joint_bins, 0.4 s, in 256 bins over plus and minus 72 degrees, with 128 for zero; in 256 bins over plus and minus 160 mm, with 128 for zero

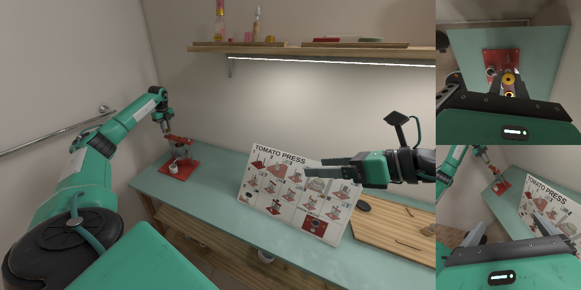R joints 56 24 -30 119 -96 87 12, 510 -15 385, 13 81 -58, 91 -33 -25, 110. L joints 66 69 -46 64 -107 104 77, 570 708 235, 0 0 -100, 100 -5 0, 27. Torso joints 630. Base. Camera 128 52 657, 67 45 -58, 56 -83 0

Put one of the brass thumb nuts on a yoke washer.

128 128 128 128 128 128 128 255 127 128 128 128 128 127 128 40 128 128 128 128
